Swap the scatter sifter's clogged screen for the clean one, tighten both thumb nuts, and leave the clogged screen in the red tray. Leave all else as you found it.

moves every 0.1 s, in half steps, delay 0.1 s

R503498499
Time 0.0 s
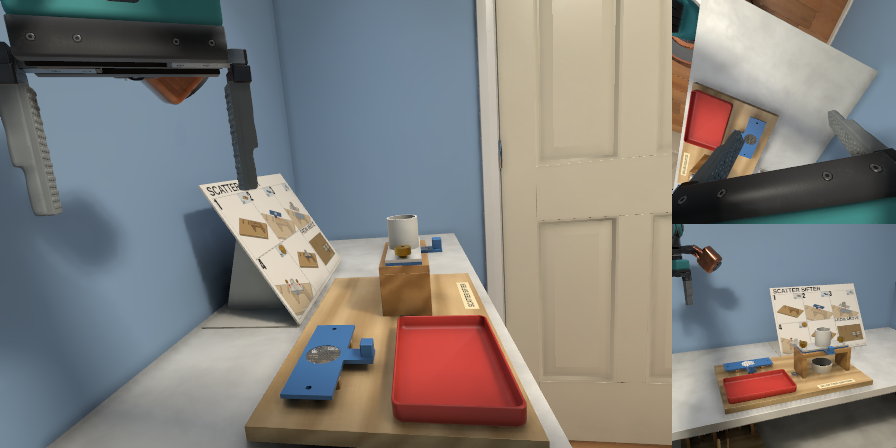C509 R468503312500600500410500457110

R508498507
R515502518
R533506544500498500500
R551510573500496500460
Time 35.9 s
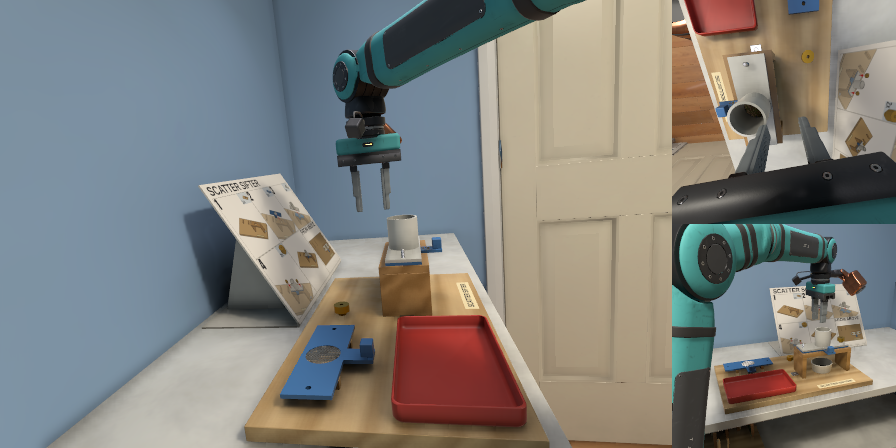C509 R514523420500600500401500511038

R529490521500548500500
R529494521500548500500
R531498522500548500500
R531500522500548500500
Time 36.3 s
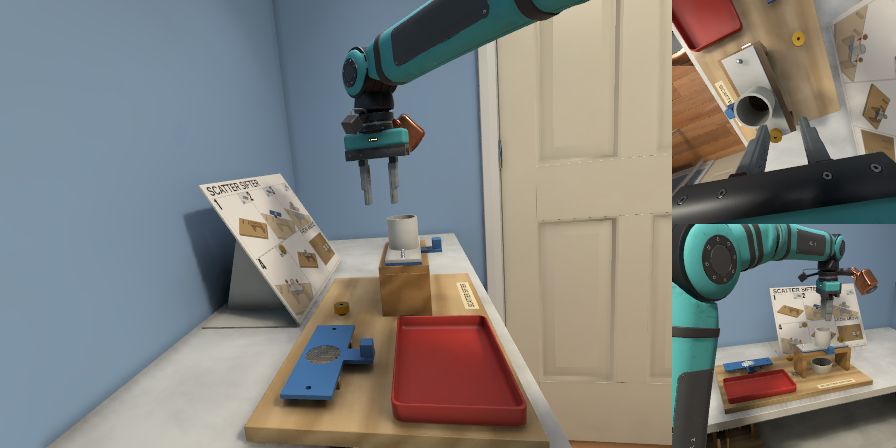C509 R519521424500600500408500538038

R529500521500548500500
R531500522501548498500
R530502524501548498500
R530504524500548500500
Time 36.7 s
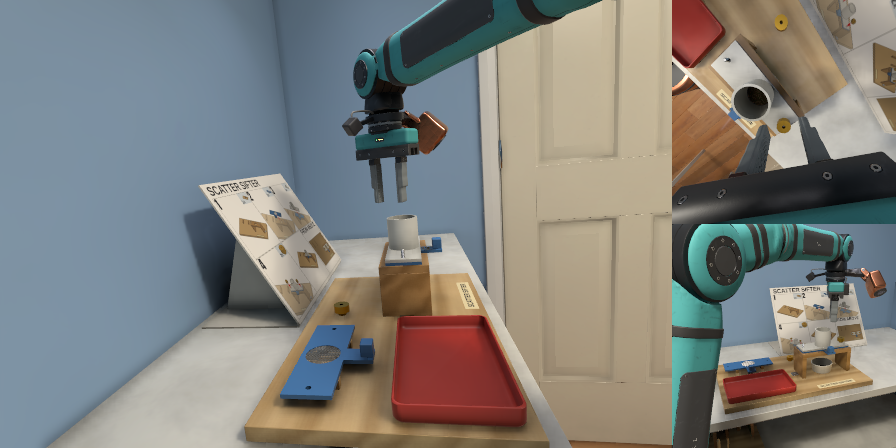C509 R523521428500600500422500562038

R526512519500542500500
R522524515500534500500
R516532509500522500500
R510536503
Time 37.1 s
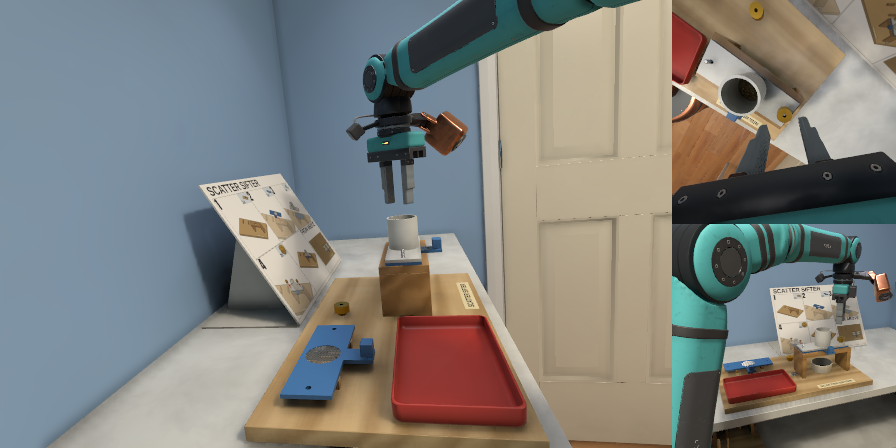C509 R528523432500600500440500580038

R504526500
R501514498
hold
hold
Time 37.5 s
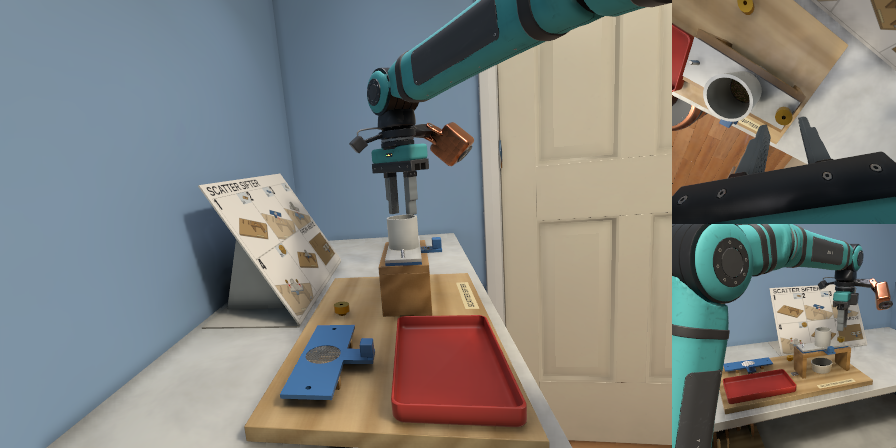C509 R529529433500600500444500583038

hold
R501512498
R501526498
R501544498500502500500
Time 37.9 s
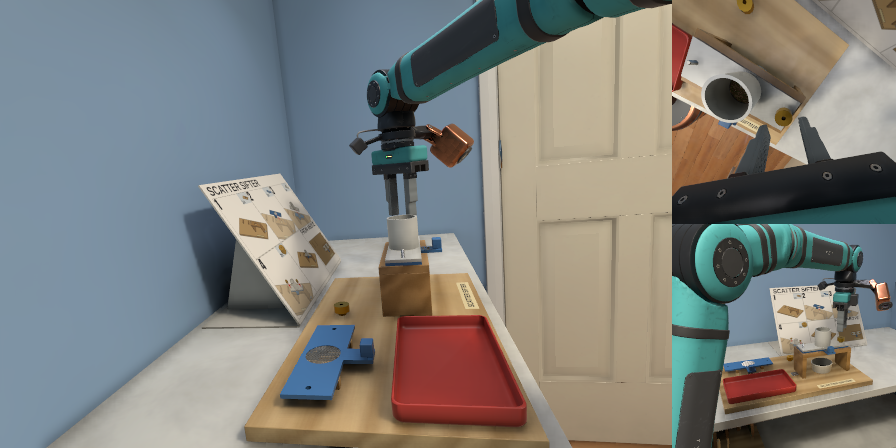C509 R529530433500600500444500583038

R501552498
R502548497
R501534498
hold
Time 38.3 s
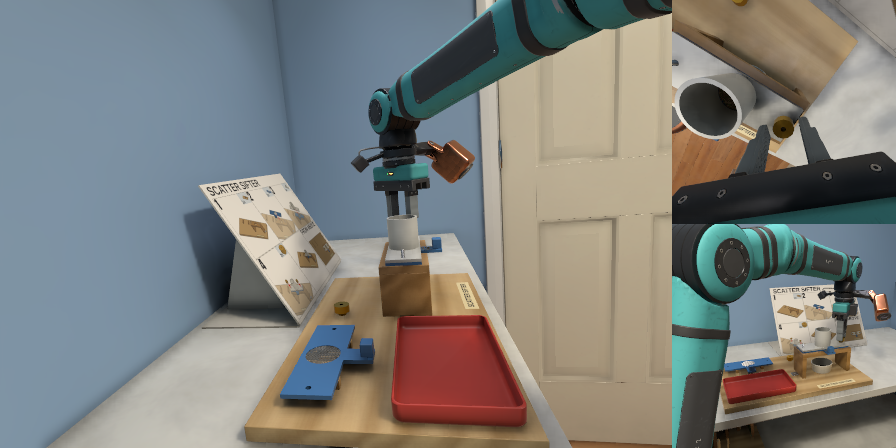C509 R529538433500600500445500583038

hold
hold
R499498497501500498477
hold
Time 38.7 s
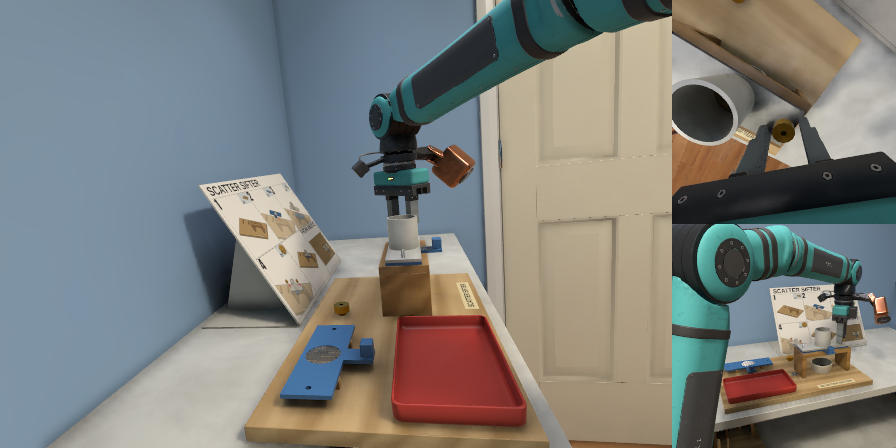C509 R529540433500600500445500583038

hold
hold
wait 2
R501498498500456500500
R501498498500412500500
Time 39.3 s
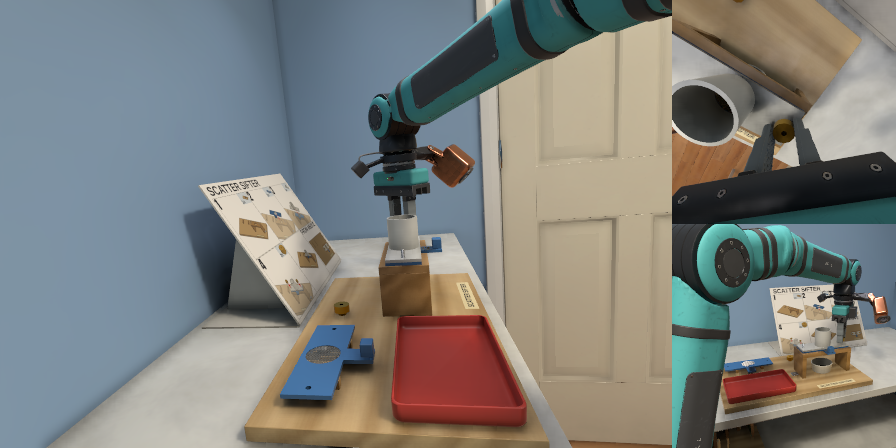C509 R529540433500600500445500583025

R501498498500378500500
R501498498500370500500
R501498498500368500500
R501498498500366500500
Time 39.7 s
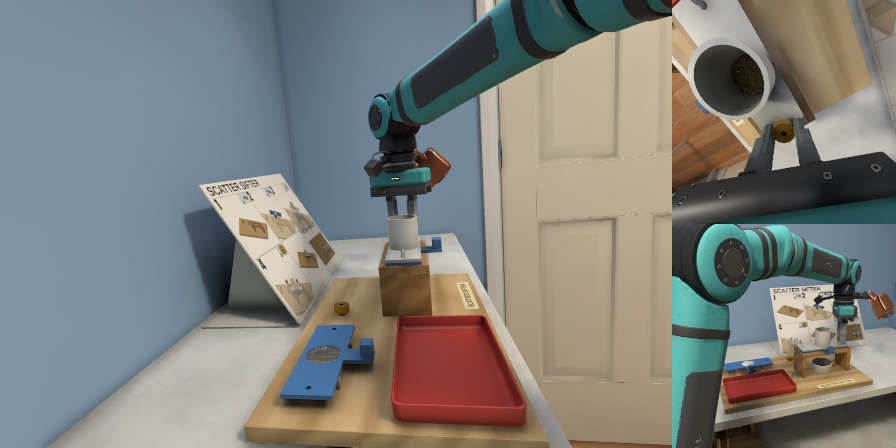C509 R529540433500600500408500540025

R501498498500366500500
R501498498500366500500
R501498498500366500500
R501498498500366500500
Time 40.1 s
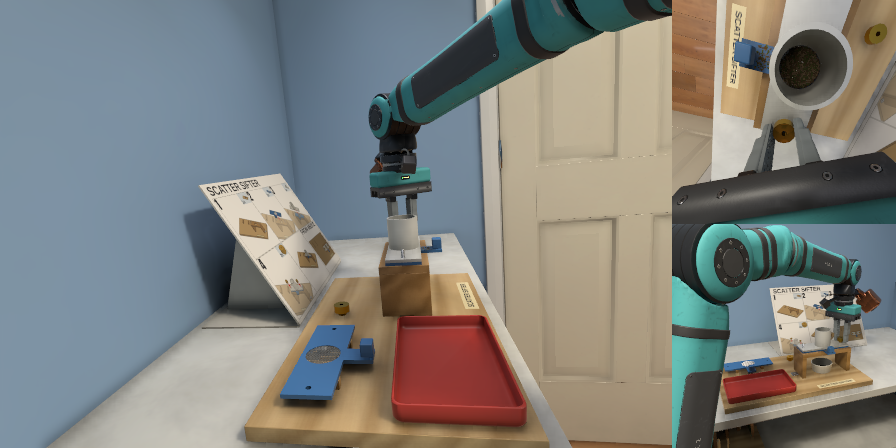C509 R529540433500600500407500464025

R501498498500366500500
R501498498500366500500
R501498498500366500500
R501498498500366500500
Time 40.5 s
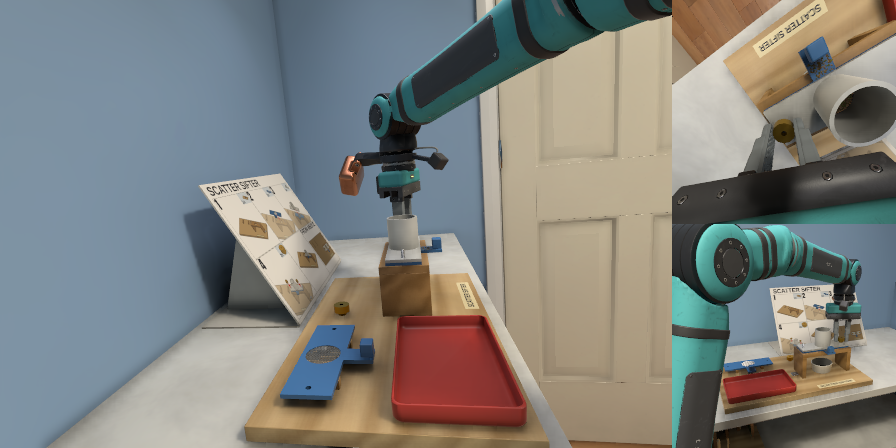C509 R529540433500600500459500409025

R501498498500366500500
R501498498500366500500
R501498498500366500500
R501498498500366500500
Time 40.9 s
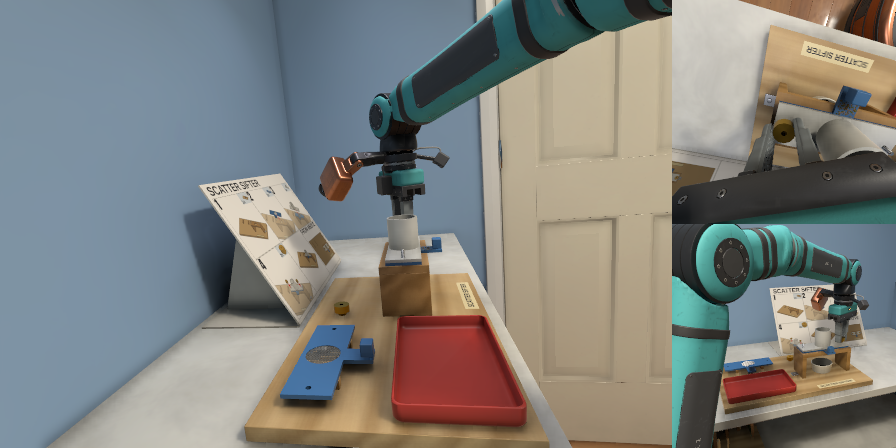C509 R529540433500600500536500407025

R501498498500366500500
R501498498500366500500
R501498498500366500500
R501498498500374500500
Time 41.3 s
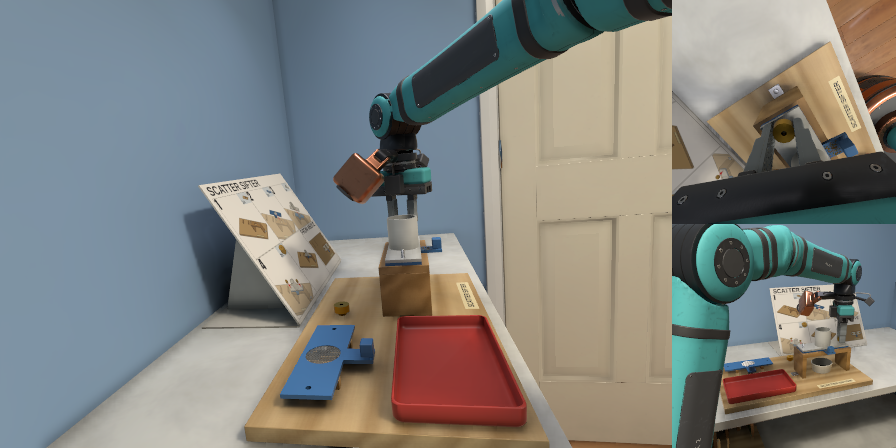C509 R529540433500600500591500459025

R501498498500410500500
R501498498500452500500
hold
hold
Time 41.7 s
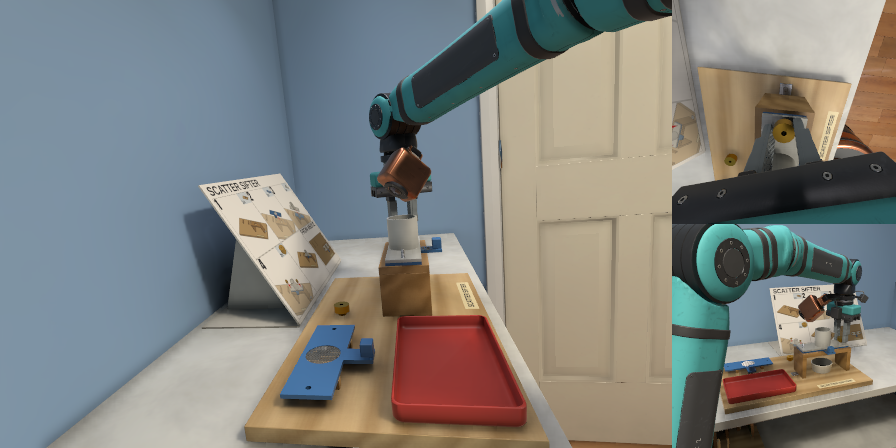C509 R529540433500600500599500515025

hold
hold
R501498498500500500511
hold
hold
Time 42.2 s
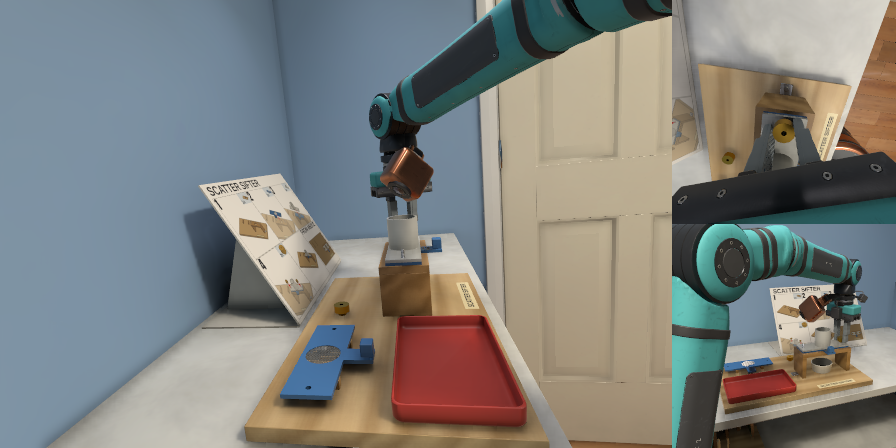C509 R529540433500600500599500517029

hold
R501496498500524500500
R501496498500568500500
R500496500500610500500
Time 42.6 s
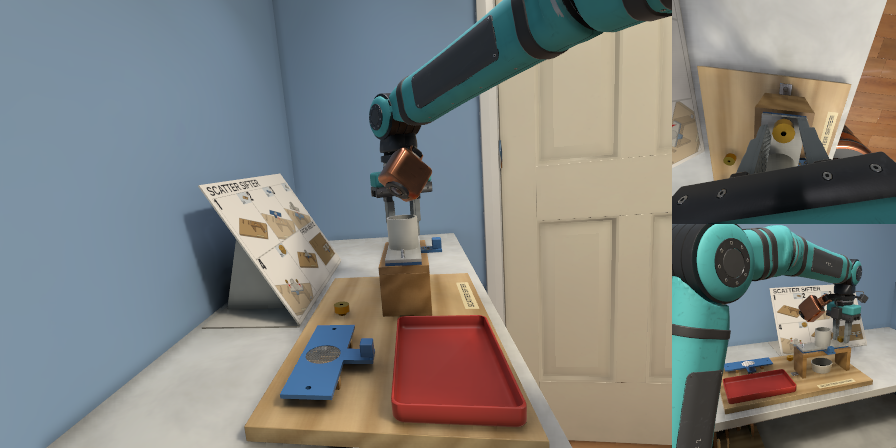C509 R529540433500600500599500510036

R498498499500632500500
R499498497500640500500
R501498498500640500500
R501498498500642500500
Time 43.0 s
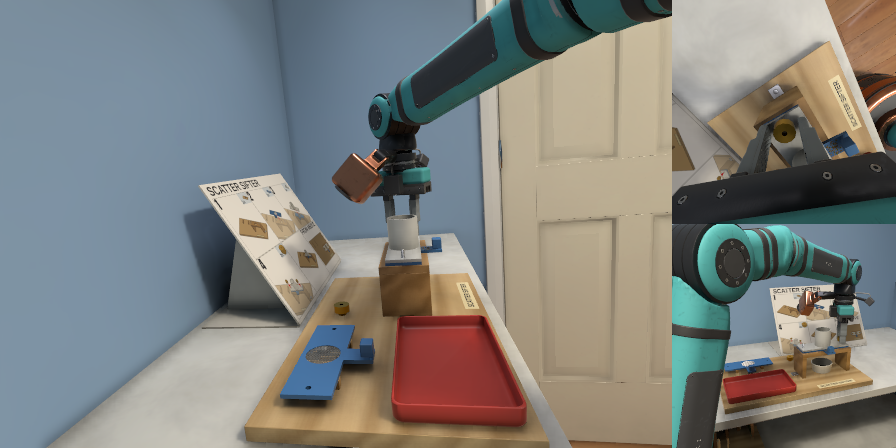C509 R529540433500600499580500440036

R501498498502640501500
R501498498502642501500
R501496498503640499500
R501496498500642500500
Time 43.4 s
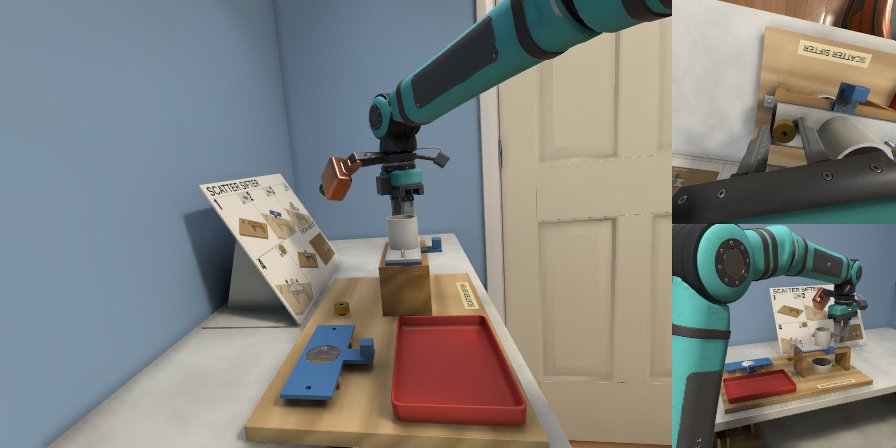C509 R529540433500600500511500401036

R499496497500640500500
R499498497500642500500
R501498498501640498500
R501498498501640498500
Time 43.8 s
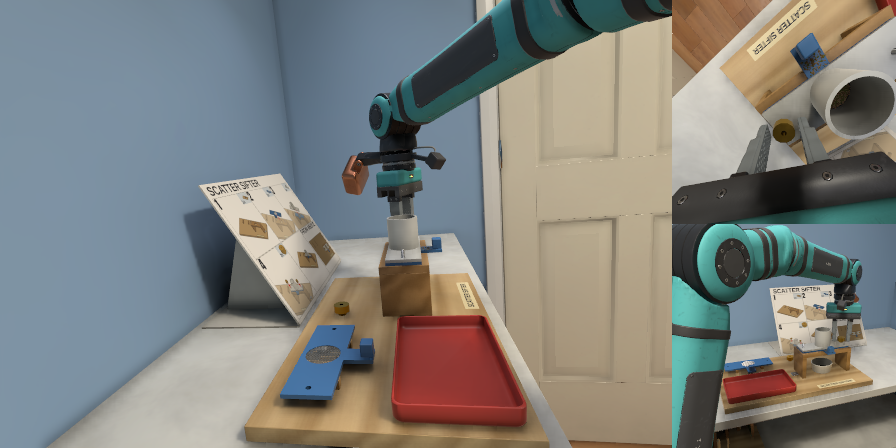C509 R529539433500600499434499425036

R501498498501640498500
R501496498501642498500
R501496498501642498500
R501498498501642498500
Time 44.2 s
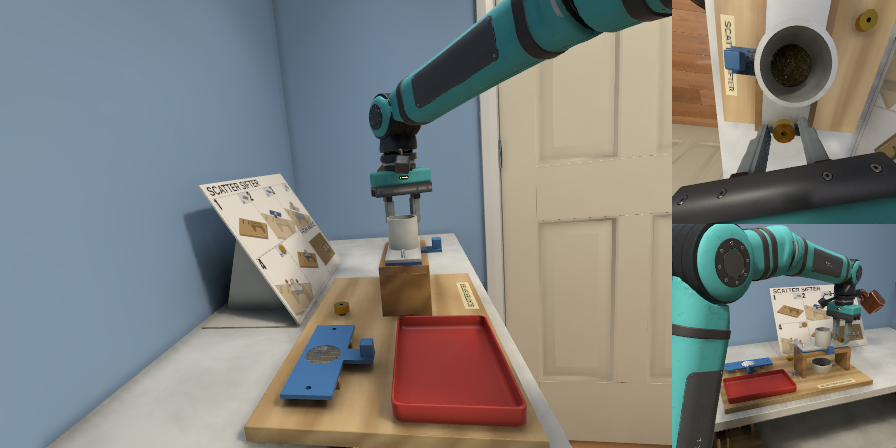C509 R529539433500600500400500497036

R499498497501640498500
R499498497500640500500
R499496497500640500500
R501498498500642500500
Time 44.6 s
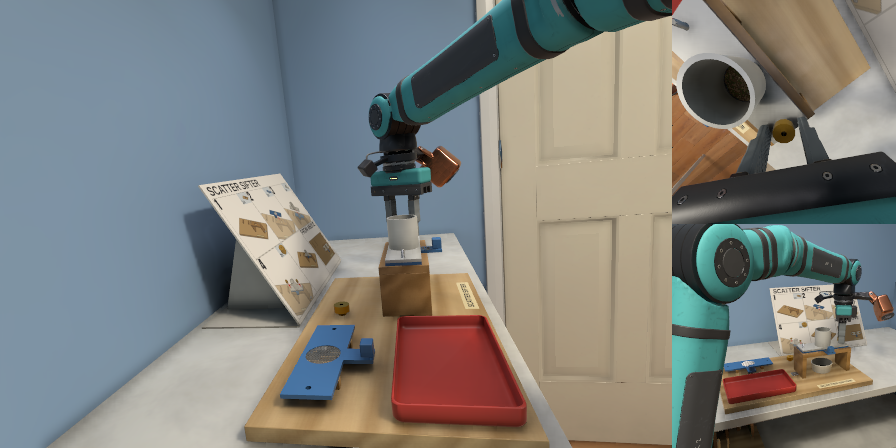C509 R529540433500600500430500571036

R501498498500642500500
R501498498498640499500
R501496498498640499500
R501498498498640499500
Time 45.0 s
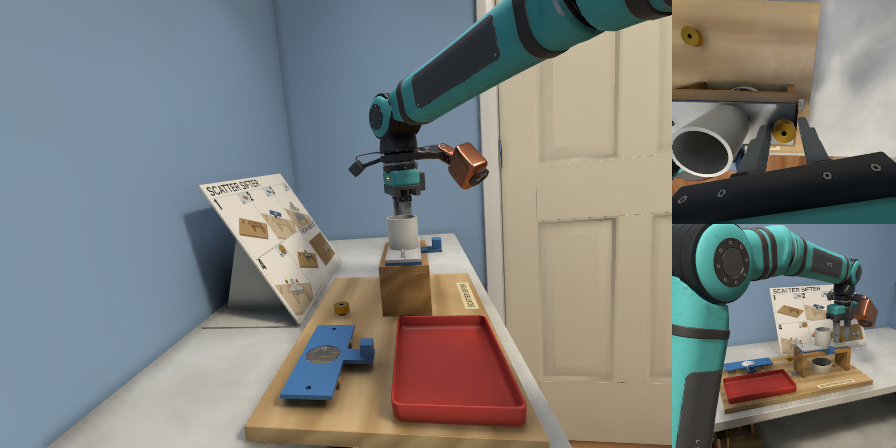C509 R529539433500600500504500600036

R501498498500642500500
R499498497500616500500
R499496497500572500500
hold
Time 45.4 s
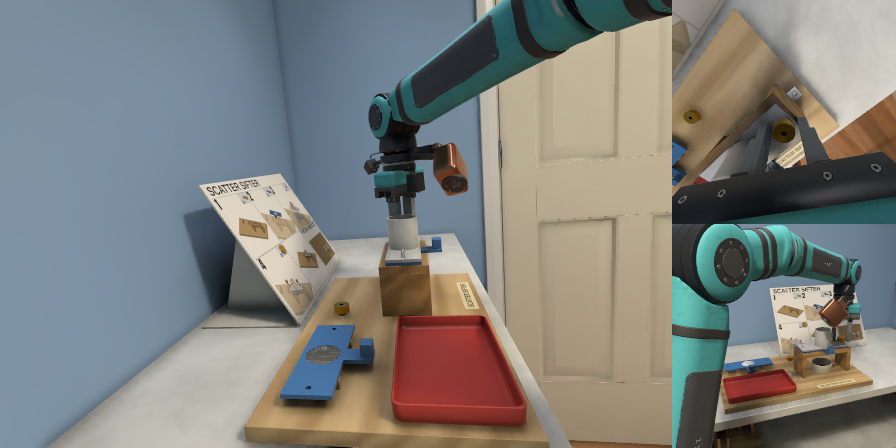C509 R529540433500600500572500570036

hold
R501498498499502502479
hold
hold
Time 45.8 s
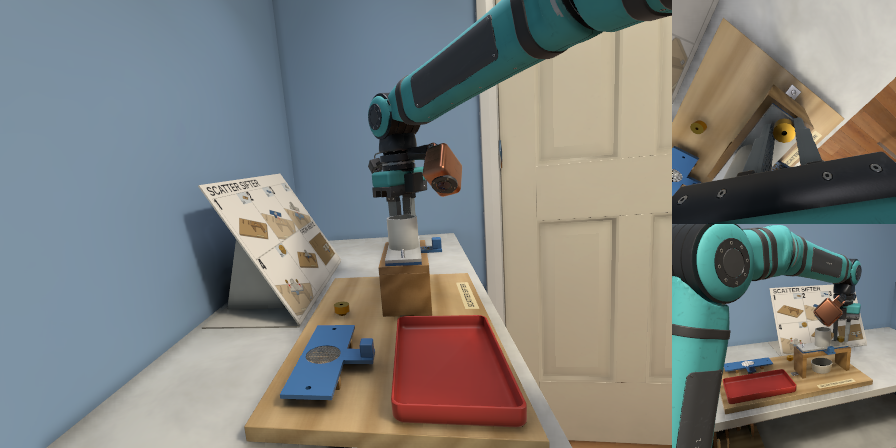C509 R529539433500600500577500564025

hold
R501498498500474500500
R501498498500432500500
R501498498500390500500
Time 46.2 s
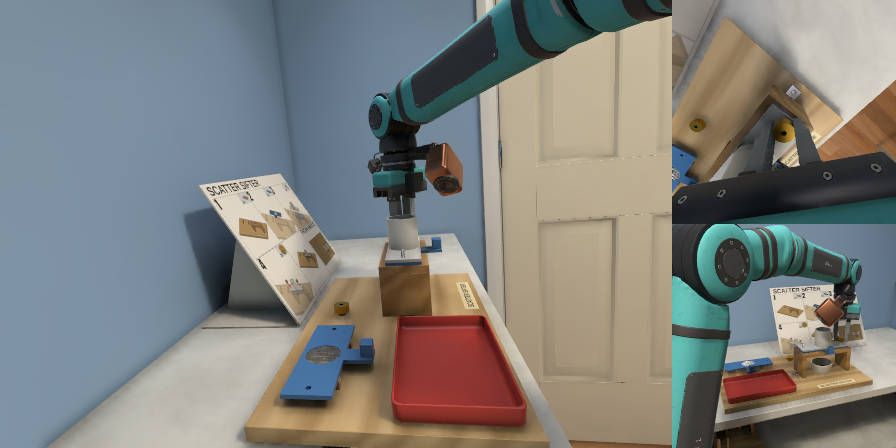C509 R529539433500600500572500569025

R501498498500368500500
R501498498500362500500
R501498498500360500500
R501498498500360500500
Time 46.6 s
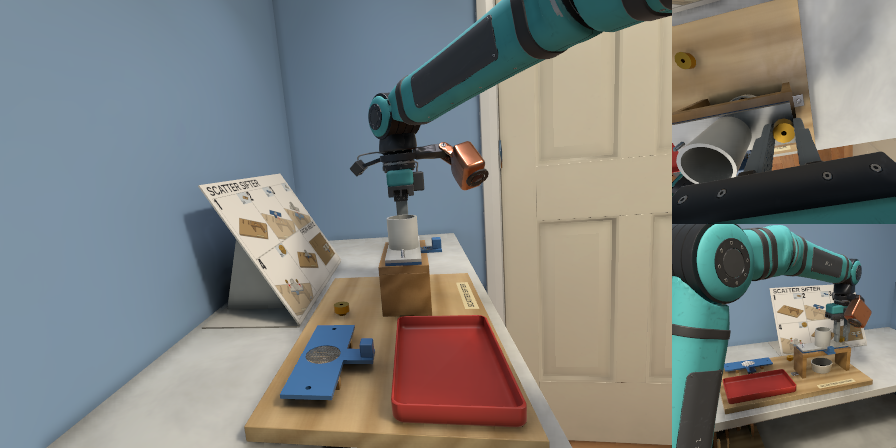C509 R529539433500600500507500600025

R501498498500358500500
R501498498500358500500
R501498498500360500500
R501498498500360500500
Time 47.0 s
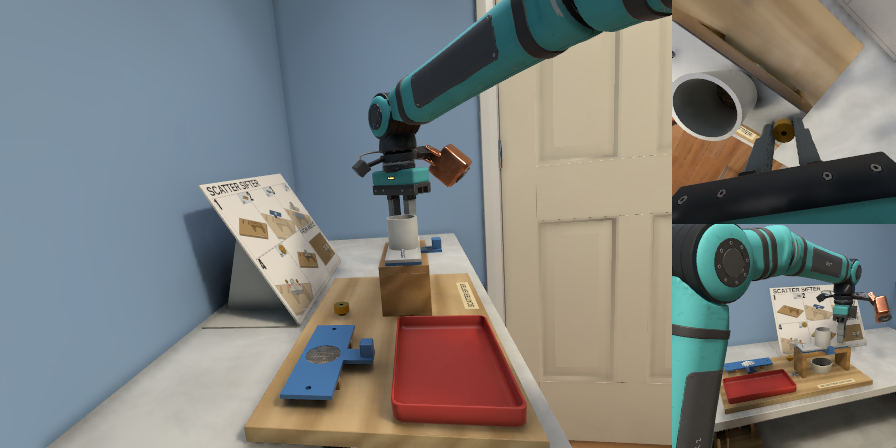C509 R529539433500600500431500573025

R501498498500360500500
R501498498500358500500
R501498498500358500500
R501498498500358500500
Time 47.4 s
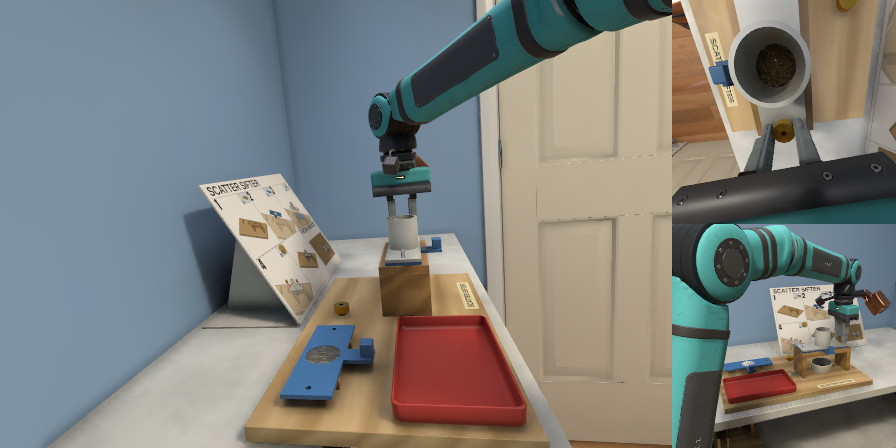C509 R529539433500600500400500499025

R501498498500360500500
R501498498500360500500
R501498498500360500500
R501498498500358500500
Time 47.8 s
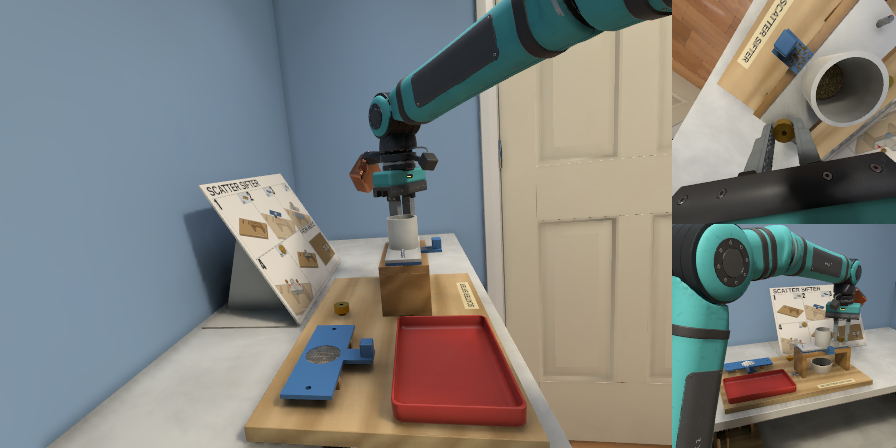C509 R529539433500600500432500426025

R501498498500358500500
R501498498500358500500
R501498498500360500500
R501498498500360500500
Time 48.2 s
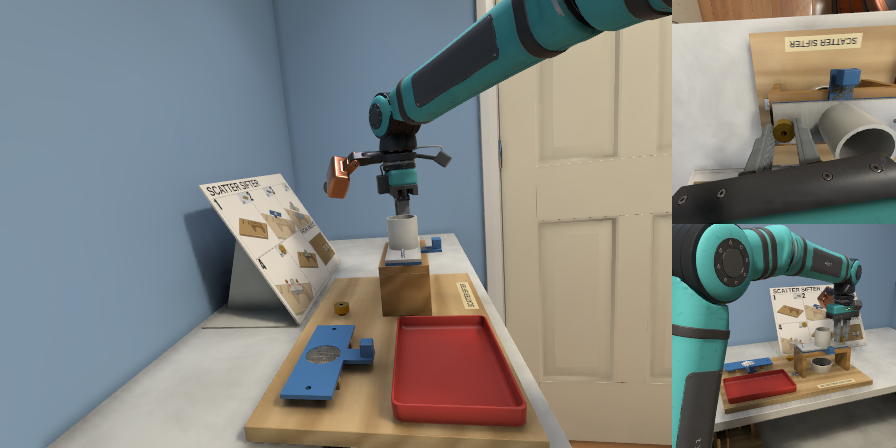C509 R529539433500600500508500400025

R501498498500360500500
R501498498500360500500
R501498498500358500500
R501498498500358500500
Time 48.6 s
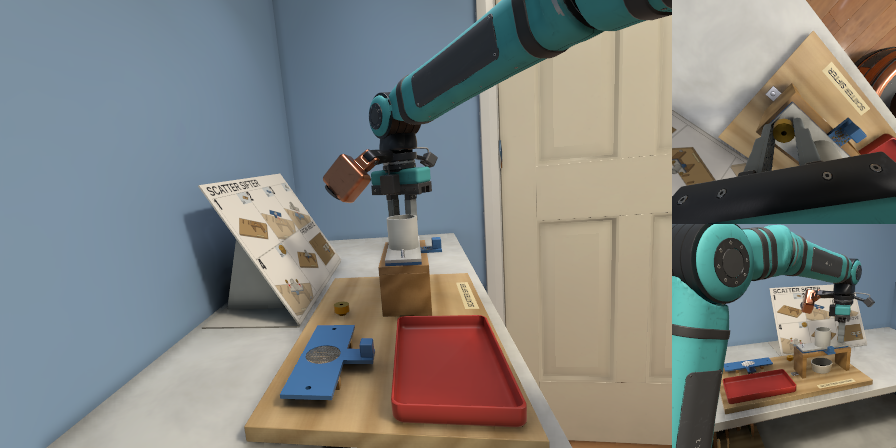C509 R529539433500600500578500438025

R501498498500358500500
R501498498500384500500
R501498498500428500500
hold
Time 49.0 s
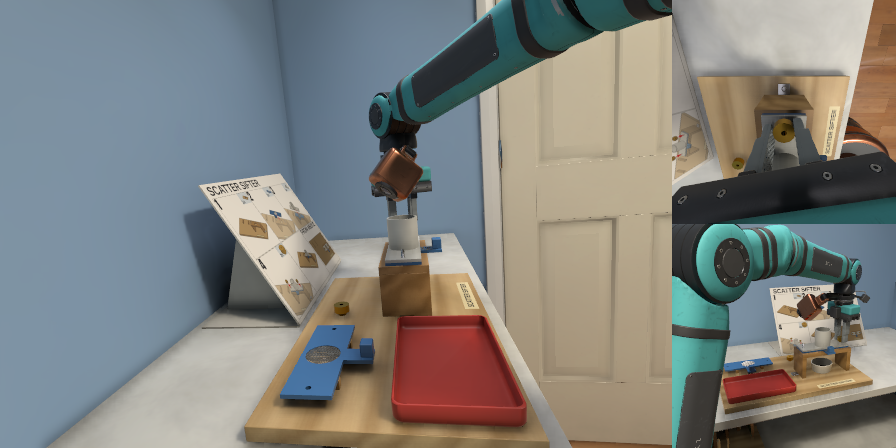C509 R529539433500600500600500509025

hold
R501498498500498500500
hold
hold
R501498498500500500511
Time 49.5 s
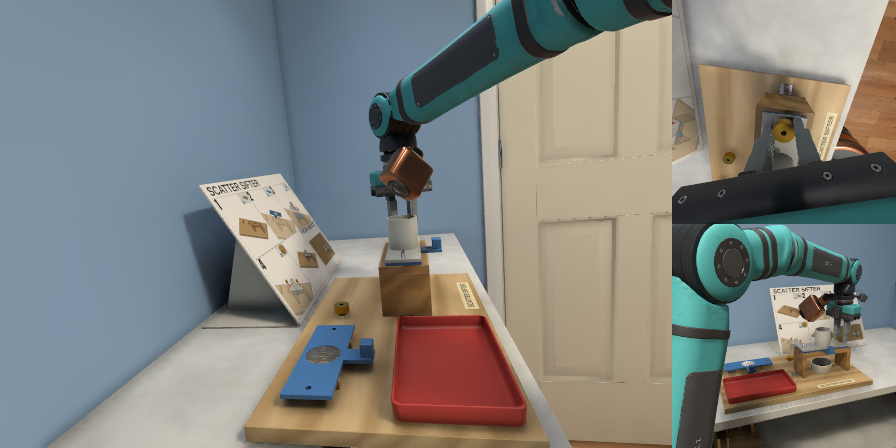C509 R529539433500600500599500516025

hold
hold
hold
R501498498500508500500
R501498498500546500500
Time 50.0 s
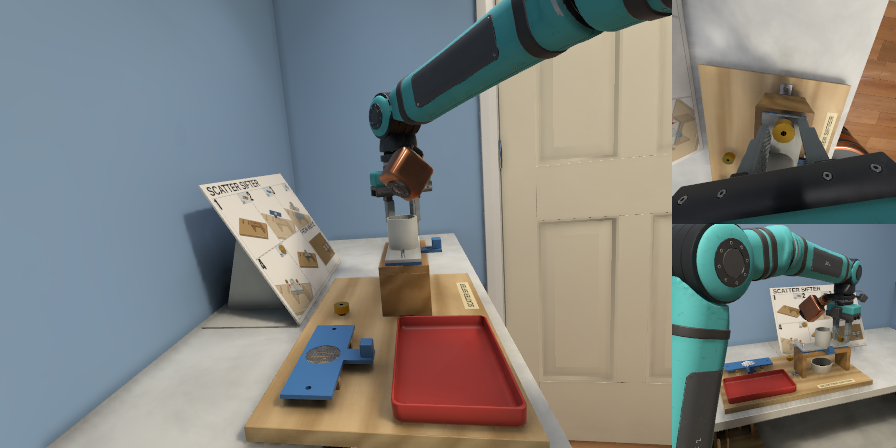C509 R529539433500600500599500516036

R499498497500590500500
R499496497500622500500
R499496497500636500500
R501496498500640500500
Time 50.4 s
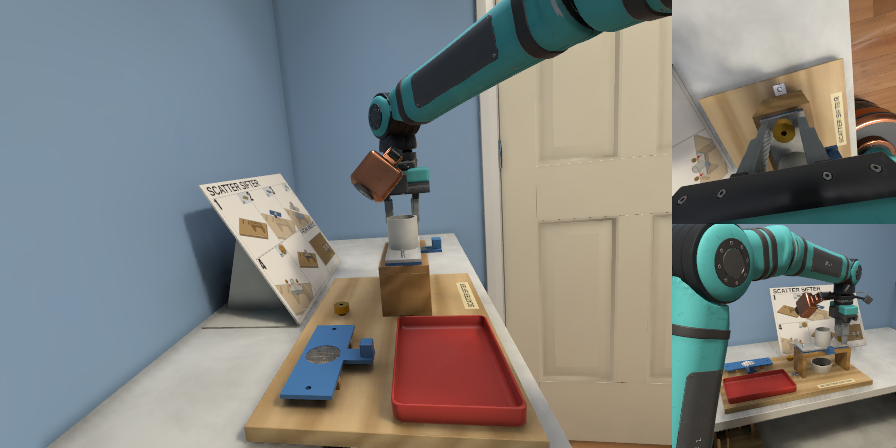C509 R529539433500600500594500467036

R501498498500642500500
R501498498502642501500
R501498498502642501500
R501498498502640501500
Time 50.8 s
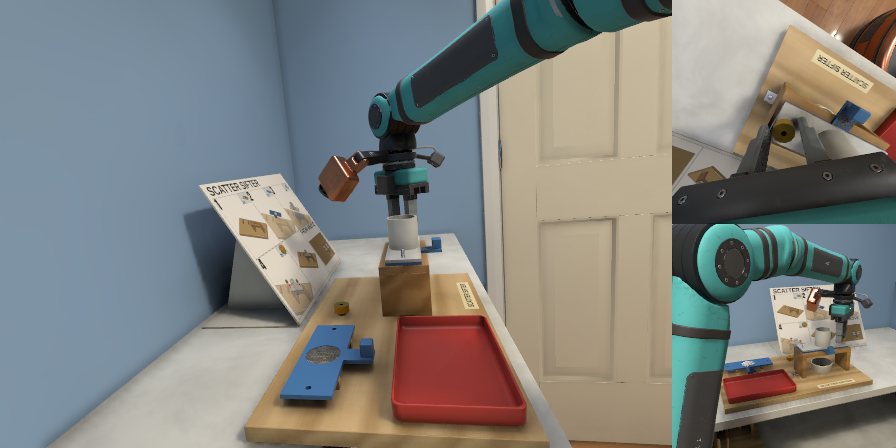C509 R529539433500600500540500408036

R501498498500640500500
R501498498500640500500
R501496498501642498500
R501496498501642498500
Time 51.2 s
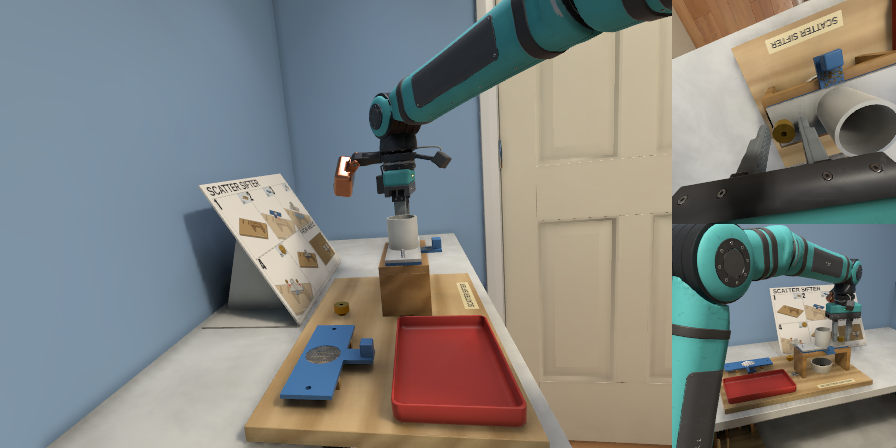C509 R529539433500600499460499408036

R501496498501642498500
R498498499503640499500
R498498499503640499500
R499498497501640498500
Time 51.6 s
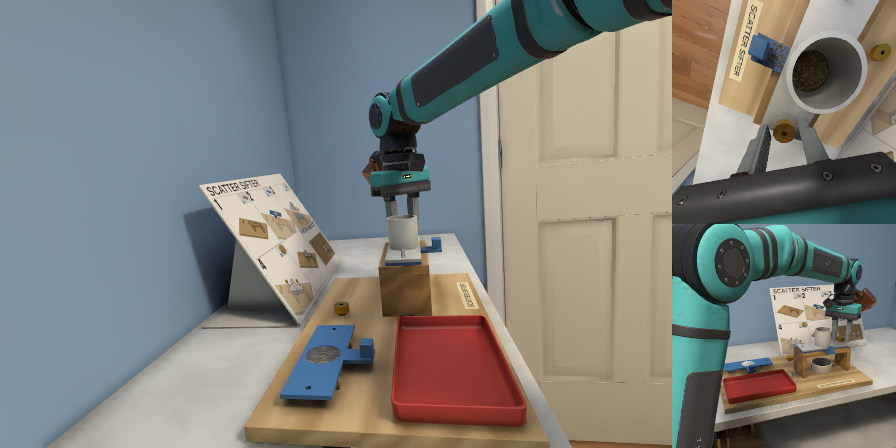C509 R529539433500600500406500467036

R501498498500642500500
R501498498500642500500
R501498498500640500500
R501496498500640500500
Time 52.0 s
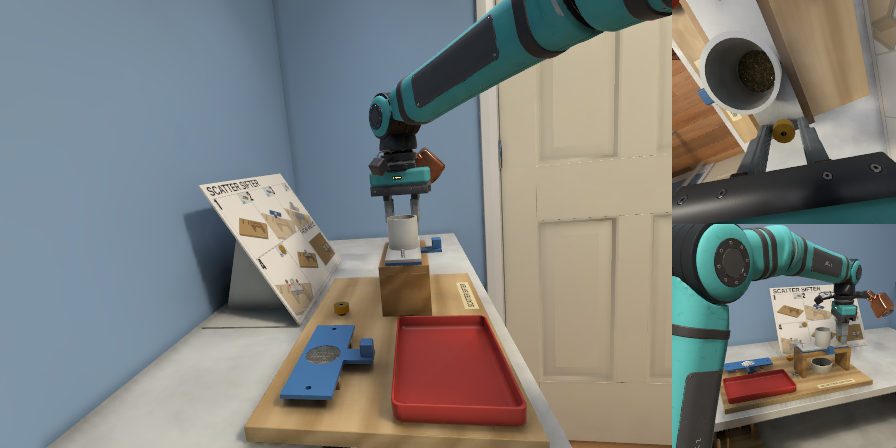C509 R529539433500600500412500547036

R501498498498640499500
R501498498498642499500
R501498498498642499500
R499496497500642500500
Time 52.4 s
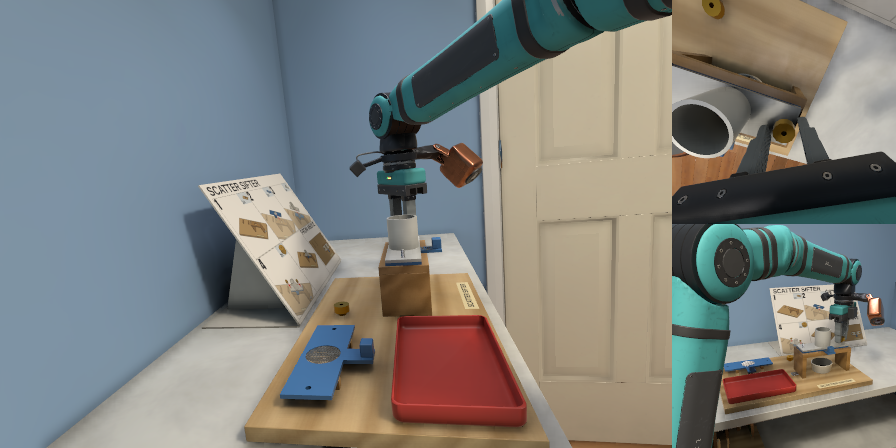C509 R529539433500600500474500597036

R499496497500640500500
R499498497500640500500
R501498498498632499500
R501498498498596499500
